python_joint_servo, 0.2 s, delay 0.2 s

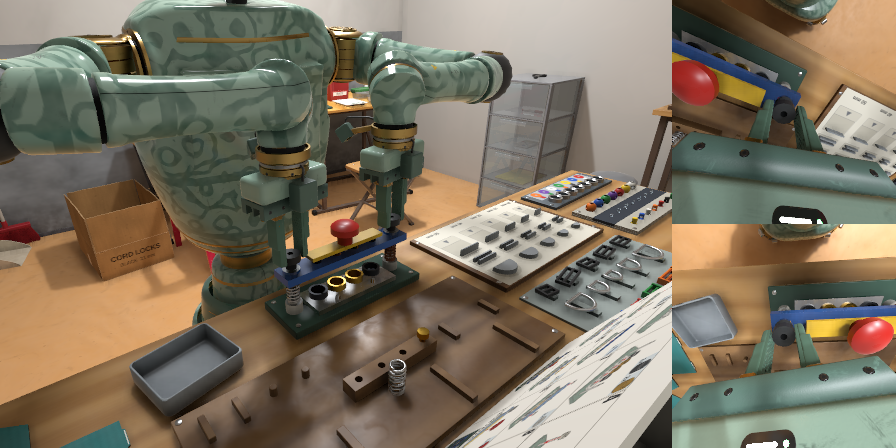R joints 100 35 -93 121 -126 106 44, 407 -115 913, -1 -1 -100, -15 99 0, 29. L joints 93 29 -86 117 122 -115 -44, 410 80 912, 0 0 -100, -16 99 0, 29. Torso joints 264. Base. Camera 857 -382 1199, -71 55 -43, 62 78 -2
right.servo_j([1.746, 0.619, -1.630, 2.116, -2.193, 1.847, 0.763])
right.gripper.move(0.029)
left.servo_j([1.621, 0.502, -1.495, 2.048, 2.132, -2.005, -0.775])
left.gripper.move(0.029)
torso.move(0.264)
base.move(0.000, 0.000, 0.000)

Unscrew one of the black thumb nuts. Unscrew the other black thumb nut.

right.servo_j([1.848, 0.616, -1.743, 2.121, -2.091, 1.722, -0.074])
right.gripper.move(0.000)
left.servo_j([1.759, 0.503, -1.642, 2.048, 2.112, -1.823, 0.035])
left.gripper.move(0.000)
